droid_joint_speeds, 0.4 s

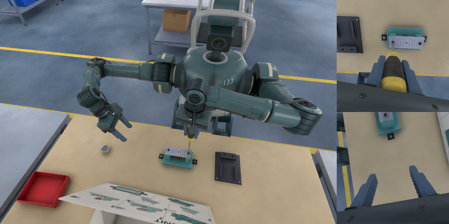R joints 132 93 -117 119 -58 90 120, 324 -321 148, 0 51 -86, 100 1 0, 60. L joints 111 6 -81 98 -67 97 -95, 327 -57 207, 0 0 -100, -19 -98 0, 29. Torso joints 332. Base. Camera 758 -59 790, -66 -13 -74, -18 98 -1

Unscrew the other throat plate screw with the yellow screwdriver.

[0.00, 0.00, 0.00, 0.00, 0.00, 0.00, 0.00, 0.45, 0.27, 0.01, -0.27, -0.02, 0.22, -0.25, 2.04, 1.00, 0.000, 0.000, 0.000, 0.000]
